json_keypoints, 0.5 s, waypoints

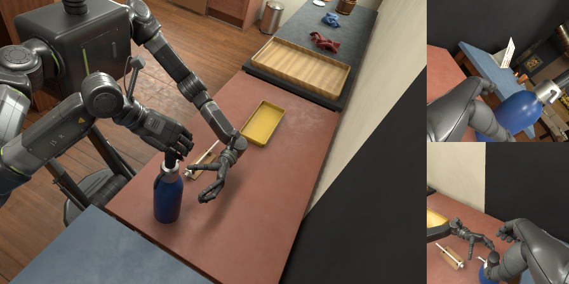R 433 -152 386, -7 47 -88, 99 15 0, 67, tips 15 6 125, 21 88 125, 4 88 125, -12 89 122, -27 91 109. L 488 -73 144, -64 -76 -8, -76 65 0, 96, tips 15 12 123, 21 -106 124, 4 -106 125, -13 -107 122, -28 -104 102. Base. Camera 692 -581 918, -22 65 -72, 87 47 15
{"right": {"points": [441.5, -207.4, 491.8, 389.5, -158.2, 386.1, 475.8, -144.8, 386.0], "thumb": [15.2, 5.8, 124.7], "index": [21.0, 88.2, 125.4], "middle": [4.0, 88.2, 125.3], "ring": [-12.4, 88.9, 121.7], "little": [-27.5, 90.5, 108.6]}, "left": {"points": [565.2, 18.6, 153.7, 443.7, -35.1, 143.7, 532.1, -110.1, 143.7], "thumb": [15.1, 12.0, 123.1], "index": [21.1, -105.7, 124.2], "middle": [4.0, -106.2, 125.3], "ring": [-12.5, -106.9, 121.6], "little": [-28.1, -104.4, 102.2]}, "base": [0.0, 0.0, 0.000]}

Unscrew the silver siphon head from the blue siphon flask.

{"right": {"points": [441.4, -206.6, 419.5, 389.0, -158.4, 313.5, 475.3, -143.7, 313.6], "thumb": [15.4, 5.7, 124.8], "index": [21.0, 88.4, 125.4], "ring": [-12.4, 89.4, 121.7], "little": [-27.2, 90.7, 109.1]}, "left": {"points": [530.3, -32.2, 146.5, 409.1, -86.8, 136.7, 498.2, -161.1, 136.3]}, "base": [0.0, 0.1, 0.000]}
